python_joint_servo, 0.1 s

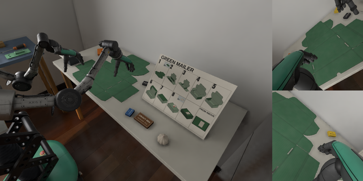R joints 71 21 -31 64 32 -86 16, 690 -222 948, -12 0 -99, 99 0 -12, 96, tips 15 -12 123, 21 106 124, 4 106 125, -13 107 122, -28 104 102. L joints 42 -8 -30 113 -9 -113 26, 497 10 970, 0 0 -100, -100 0 0, 96, tips 15 12 123, 21 -106 124, 4 -106 125, -13 -107 122, -28 -104 102. Torso joints 225. Base. Camera 189 -817 1477, 54 52 -66, 69 -72 1
right.servo_j([1.238, 0.368, -0.541, 1.121, 0.565, -1.497, 0.285])
right.gripper.move(0.096)
right.move_thumb(0.015, -0.012, 0.123)
right.move_index(0.021, 0.106, 0.124)
right.move_middle(0.004, 0.106, 0.125)
right.move_ring(-0.013, 0.107, 0.122)
right.move_little(-0.028, 0.104, 0.102)
left.servo_j([0.728, -0.135, -0.525, 1.969, -0.163, -1.976, 0.456])
left.gripper.move(0.096)
left.move_thumb(0.015, 0.012, 0.123)
left.move_index(0.021, -0.106, 0.124)
left.move_middle(0.004, -0.106, 0.125)
left.move_ring(-0.013, -0.107, 0.122)
left.move_little(-0.028, -0.104, 0.102)
torso.move(0.225)
base.move(0.000, 0.000, 0.000)

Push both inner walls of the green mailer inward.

right.servo_j([1.239, 0.367, -0.542, 1.106, 0.565, -1.487, 0.278])
left.servo_j([0.802, 0.001, -0.477, 1.891, 0.016, -1.917, 0.483])
